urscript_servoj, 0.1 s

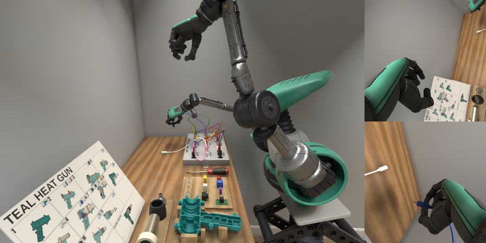R joints 125 77 -90 100 66 -68 -7, 607 -450 151, 25 -52 -82, 93 36 6, 2, tips 18 34 106, 19 57 108, 6 44 66, -10 42 59, -21 41 53. L joints 150 11 -39 45 63 -116 -15, 480 134 533, 34 20 -92, -72 68 -12, 13, tips 17 -27 107, 17 -66 107, 6 -44 75, -10 -40 66, -21 -39 59. Torso joints 147. Base. Camera 412 848 536, 10 -96 -27, -99 -9 -5
servoj([2.1811, 1.3480, -1.5705, 1.7517, 1.1441, -1.1799, -0.1138]) # right
rq_move(250) # right
set_thumb([0.018, 0.034, 0.106]) # right
set_index([0.019, 0.057, 0.108]) # right
set_middle([0.006, 0.044, 0.066]) # right
set_ring([-0.010, 0.042, 0.059]) # right
set_little([-0.021, 0.041, 0.053]) # right
servoj([2.6236, 0.1915, -0.6831, 0.7775, 1.1063, -2.0177, -0.2656]) # left
rq_move(221) # left
set_thumb([0.017, -0.027, 0.107]) # left
set_index([0.017, -0.066, 0.107]) # left
set_middle([0.006, -0.044, 0.075]) # left
set_ring([-0.010, -0.040, 0.066]) # left
set_little([-0.021, -0.039, 0.059]) # left
set_torso([0.147])
set_base([0.000, 0.000, 0.0000])

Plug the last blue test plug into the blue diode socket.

servoj([2.1726, 1.4749, -1.5603, 1.9247, 1.1113, -1.1187, -0.2083]) # right
rq_move(255) # right
set_thumb([0.018, 0.037, 0.105]) # right
set_index([0.019, 0.053, 0.106]) # right
set_ring([-0.010, 0.041, 0.058]) # right
set_little([-0.020, 0.040, 0.053]) # right
servoj([2.6235, 0.1919, -0.6830, 0.7792, 1.1063, -2.0180, -0.2650]) # left
rq_move(222) # left
set_index([0.017, -0.067, 0.107]) # left
set_middle([0.006, -0.043, 0.075]) # left
